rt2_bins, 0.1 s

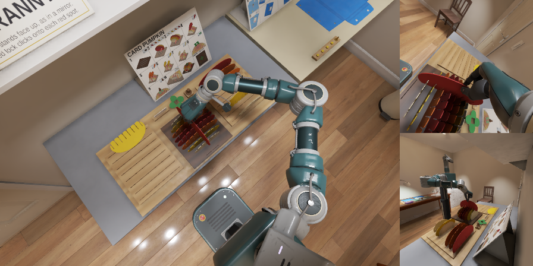R 520 -150 213, -1 7 -100, 6 100 7, 0, tips 15 40 124, 16 53 126, 6 44 67, -10 41 60, -21 40 54. Base. Camera 272 34 1082, 20 -19 -96, -65 -76 1

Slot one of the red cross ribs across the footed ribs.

0 128 128 125 128 128 128 255 128 128 128 128 128 128 128 128 128 128 128 128 128 128 128 128 128 128
